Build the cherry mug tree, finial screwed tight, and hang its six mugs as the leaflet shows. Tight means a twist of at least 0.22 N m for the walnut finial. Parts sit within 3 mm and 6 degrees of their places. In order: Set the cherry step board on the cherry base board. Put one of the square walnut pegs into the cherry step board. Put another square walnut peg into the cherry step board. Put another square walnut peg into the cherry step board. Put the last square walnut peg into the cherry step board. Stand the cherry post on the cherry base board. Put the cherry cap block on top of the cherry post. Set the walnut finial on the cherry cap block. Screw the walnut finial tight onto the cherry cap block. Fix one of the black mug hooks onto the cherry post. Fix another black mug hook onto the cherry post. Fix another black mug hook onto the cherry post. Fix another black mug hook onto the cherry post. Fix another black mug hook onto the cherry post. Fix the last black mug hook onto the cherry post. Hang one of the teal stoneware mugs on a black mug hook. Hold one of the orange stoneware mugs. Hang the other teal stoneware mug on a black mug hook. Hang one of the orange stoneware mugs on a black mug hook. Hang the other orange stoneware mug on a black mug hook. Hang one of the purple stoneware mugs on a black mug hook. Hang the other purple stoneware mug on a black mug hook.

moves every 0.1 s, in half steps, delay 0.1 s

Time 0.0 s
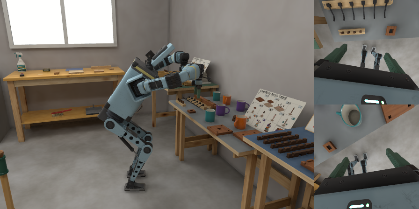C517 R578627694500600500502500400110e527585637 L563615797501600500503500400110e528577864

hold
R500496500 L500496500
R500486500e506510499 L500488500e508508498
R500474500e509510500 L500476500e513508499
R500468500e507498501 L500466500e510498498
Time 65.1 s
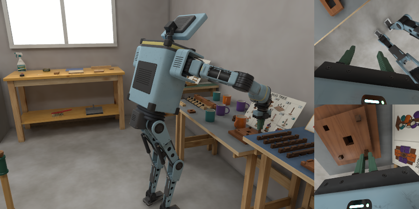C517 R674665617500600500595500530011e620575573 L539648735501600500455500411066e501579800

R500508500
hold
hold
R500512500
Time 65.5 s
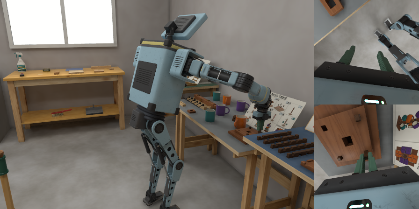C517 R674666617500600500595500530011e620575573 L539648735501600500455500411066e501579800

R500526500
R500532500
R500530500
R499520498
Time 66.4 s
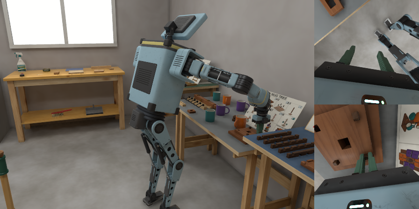C517 R674672617500600500595500530019e621578576 L539648735501600500455500411066e501579800

hold
hold
hold
R498474501e502482495
R497448504
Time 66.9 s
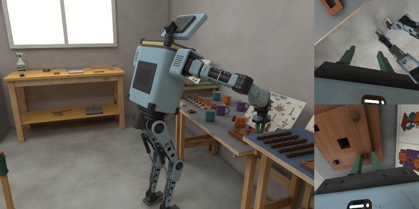C517 R673671617500600500595500530027e621577575 L539648735501600500455500411066e501579800

R492450521500494500500
R478472543500488500500
R468474573500482500500
R459468592500476500500
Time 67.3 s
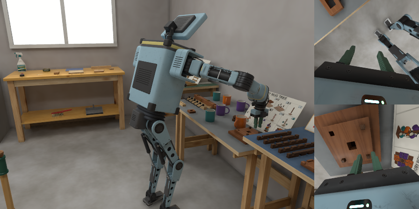C517 R669662626500600500592500538027e621574575 L539648735501600500455500411066e501579800

R457464600500472500500
R456464598500472500500e521494539
R454466599501472502500e524492546
R454468599501472502500
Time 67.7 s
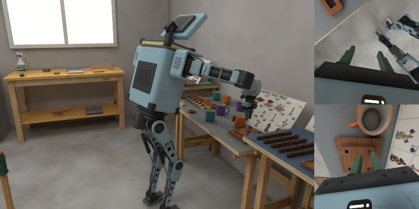C517 R660654648500600500582499557027e625573583 L539648735501600500455500411066e501579800

R453474602500472500500
R454474604500474500500
R453482602500474500500
R454486604500472500500e517500583
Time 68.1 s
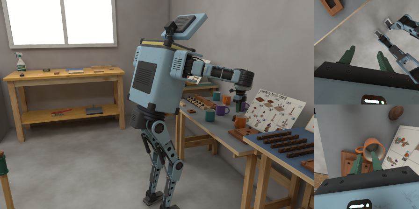C517 R649649671500600500569500573027e630574598 L539648735501600500455500411066e501579800

R454494604500472500500e512502592
R454498604500472500500e507508594
R451506603501472502500e500512595
R452508604501474502500
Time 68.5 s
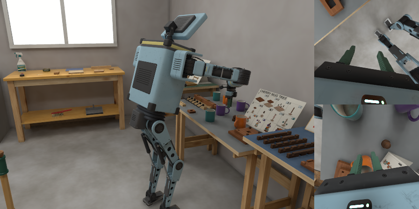C517 R639648694500600500551500586027e632575618 L539648735500600500455500411066e501579800

R455510605500474500500
R454514604500472500500
R452514604502472499500
R454514599502474499500e465508598
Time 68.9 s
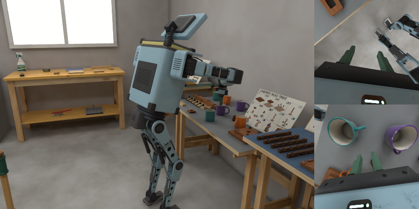C517 R628651717500600500532500595027e627579641 L539648735501600500455500411066e501579800

R463512581502480499500
R474508558502486499500
R487506528500492500500
hold
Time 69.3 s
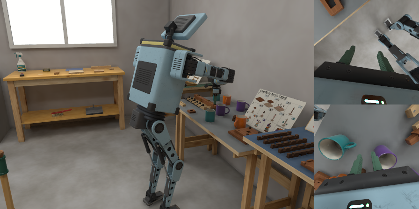C517 R622653730500600500521500598027e621580655 L539648735501600500455500411066e501579800

hold
hold
B500501501
B502503504
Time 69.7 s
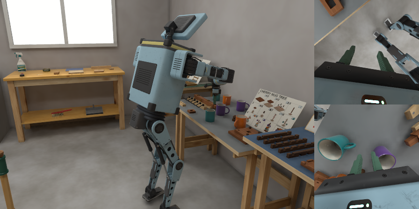C517 R622653730500600500521500598027e621580655 L539648735501600500455500410066e501579800

B504507510
B507513517
B510518524
B512523531
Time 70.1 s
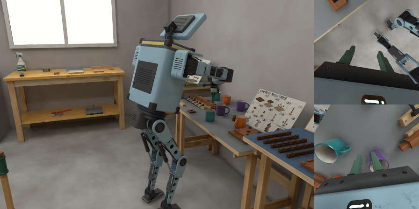C517 R619653741500600500516500599027e621580666 L535648742501600500460501408066e494579806

B514527537
B516530541
B518533544
B518535547
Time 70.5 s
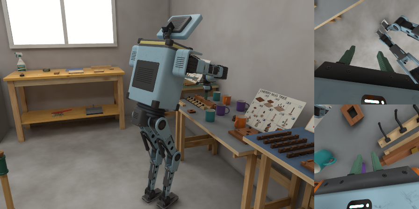C517 R606653769500600500504500600027e618580695 L524648760501600500471501404066e475579817

B518536549
B519537550
B519537550
B518535548
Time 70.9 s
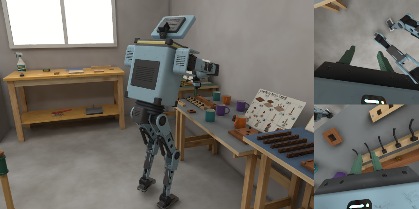C517 R587653801500600500489500599027e609580729 L506648779501600500486500401066e449579829

B517533545
B516531542
B515528537
R500500500 B513524532
